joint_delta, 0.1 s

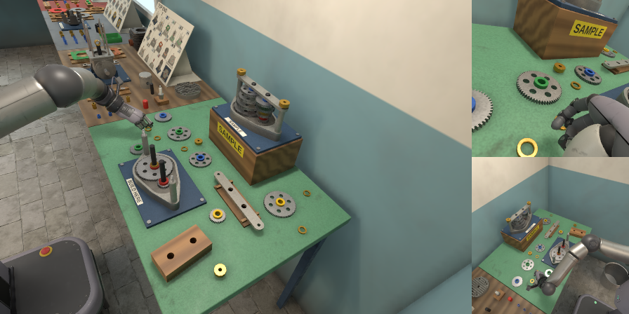R joints 106 -9 55 78 72 76 -17, 554 114 33, 39 24 -89, 50 -86 -2, 23, tips 13 14 90, 13 64 92, 5 36 62, -9 34 55. Torso joints 660. Base. Camera 343 -725 636, 46 59 -67, 83 -54 10

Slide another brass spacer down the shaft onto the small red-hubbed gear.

R500500500499500500499501t500500501i500500500m500500500r500500500 B500500500
